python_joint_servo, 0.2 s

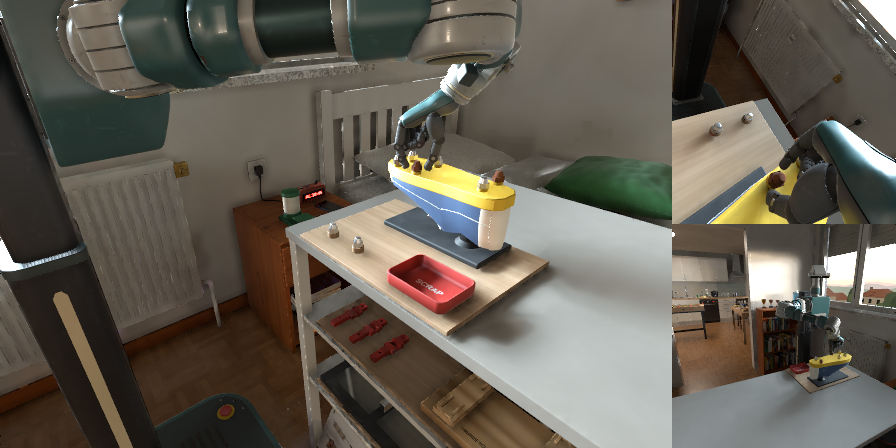R joints 97 52 -106 83 133 -81 -94, 508 -199 162, -1 -1 -100, -47 88 0, 15, tips 16 26 124, 15 69 125, 6 43 66, -10 40 59, -22 40 54. Torso joints 684. Base. Camera -50 -673 397, 54 71 -45, 79 -61 -4
arm.servo_j([1.691, 0.902, -1.857, 1.446, 2.317, -1.411, -1.645])
arm.gripper.move(0.015)
arm.move_thumb(0.016, 0.026, 0.124)
arm.move_index(0.015, 0.069, 0.125)
arm.move_middle(0.006, 0.043, 0.066)
arm.move_ring(-0.010, 0.040, 0.059)
arm.move_little(-0.022, 0.040, 0.054)
torso.move(0.684)
base.move(0.000, 0.000, 0.000)

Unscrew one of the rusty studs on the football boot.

arm.servo_j([1.732, 1.047, -1.901, 1.625, 2.262, -1.097, -1.241])
arm.move_thumb(0.015, 0.026, 0.124)
arm.move_index(0.015, 0.068, 0.125)
arm.move_middle(0.006, 0.043, 0.073)
arm.move_ring(-0.010, 0.041, 0.062)
arm.move_little(-0.022, 0.039, 0.058)
torso.move(0.686)
